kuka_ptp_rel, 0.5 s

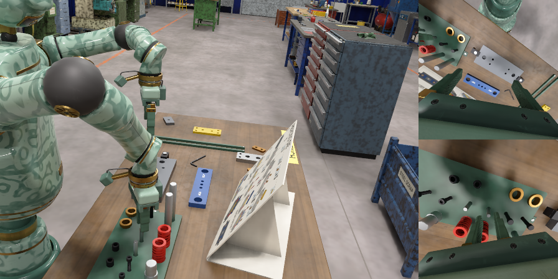R joints -48 136 25 124 108 -54 66, 379 -278 74, 0 0 -100, -20 98 0, 25. L joints 111 9 -92 94 140 -109 120, 411 -24 242, 0 0 -100, 0 100 0, 110. Torso joints 364. Base. Camera 327 -1038 663, 24 88 -42, 97 -22 9

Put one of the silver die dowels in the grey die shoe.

R: PTP_REL {A1 -3.90, A2 1.02, A3 -0.21, A4 -1.18, A5 -4.44, A6 2.74, A7 1.75}
L: PTP_REL {A1 0.02, A2 0.02, A3 0.00, A4 0.07, A5 0.00, A6 0.02, A7 0.03}
